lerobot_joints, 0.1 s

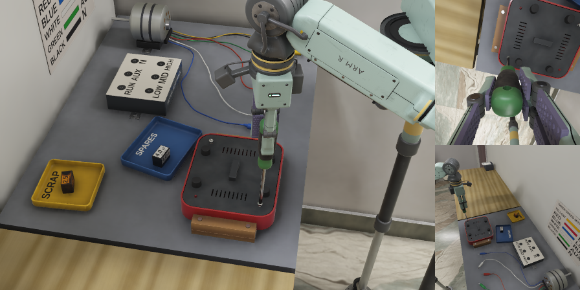R joints -95 109 56 119 55 108 -34, 518 163 224, 0 0 -100, -3 -100 0, 31. Torso joints 585. Base. Camera 659 885 886, -6 -73 -68, -100 8 0
{"j1.pos": -95.0, "j2.pos": 109.1, "j3.pos": 55.9, "j4.pos": 118.7, "j5.pos": 55.2, "j6.pos": 107.6, "j7.pos": -33.6, "grip.pos": 26, "t1.pos": 584.9, "forward.pos": 0.0, "left.pos": 0.0, "turn_left.pos": 0.0}

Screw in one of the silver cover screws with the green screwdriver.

{"j1.pos": -94.7, "j2.pos": 108.6, "j3.pos": 56.4, "j4.pos": 118.8, "j5.pos": 55.7, "j6.pos": 107.6, "j7.pos": -5.2, "grip.pos": 1, "t1.pos": 584.8, "forward.pos": 0.0, "left.pos": -0.1, "turn_left.pos": 0.0}
